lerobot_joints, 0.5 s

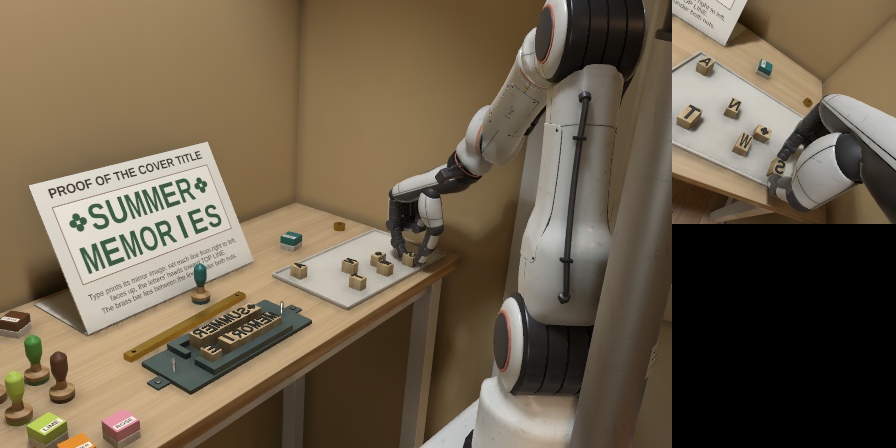R joints 49 2 123 36 42 -90, 468 -299 30, 1 1 -100, 100 -8 1, 9, tips 22 45 176, 22 87 177, 9 62 95, -14 58 85, -30 57 77. Torso joints 372. Base. Camera -209 731 571, 60 -71 -37, -75 -66 5
{"j1.pos": 48.9, "j2.pos": 2.4, "j3.pos": 122.7, "j4.pos": 36.2, "j5.pos": 41.8, "j6.pos": -89.6, "grip.pos": 7, "thumb_x.pos": 21.7, "thumb_y.pos": 44.5, "thumb_z.pos": 175.7, "index_x.pos": 22.3, "index_y.pos": 87.5, "index_z.pos": 177.3, "middle_x.pos": 9.3, "middle_y.pos": 61.9, "middle_z.pos": 95.3, "ring_x.pos": -13.8, "ring_y.pos": 57.7, "ring_z.pos": 85.4, "little_x.pos": -29.9, "little_y.pos": 57.2, "little_z.pos": 76.8, "t1.pos": 371.9, "forward.pos": 0.0, "left.pos": 0.0, "turn_left.pos": 0.0}

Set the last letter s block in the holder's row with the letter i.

{"j1.pos": 48.9, "j2.pos": 0.7, "j3.pos": 121.5, "j4.pos": 32.8, "j5.pos": 44.2, "j6.pos": -86.7, "grip.pos": 0, "thumb_x.pos": 21.8, "thumb_y.pos": 52.8, "thumb_z.pos": 173.7, "index_x.pos": 23.4, "index_y.pos": 79.5, "index_z.pos": 175.4, "middle_x.pos": 9.4, "middle_y.pos": 64.2, "middle_z.pos": 89.4, "ring_x.pos": -14.7, "ring_y.pos": 60.6, "ring_z.pos": 79.7, "little_x.pos": -30.5, "little_y.pos": 59.3, "little_z.pos": 71.9, "t1.pos": 371.9, "forward.pos": -0.1, "left.pos": 0.1, "turn_left.pos": 0.0}
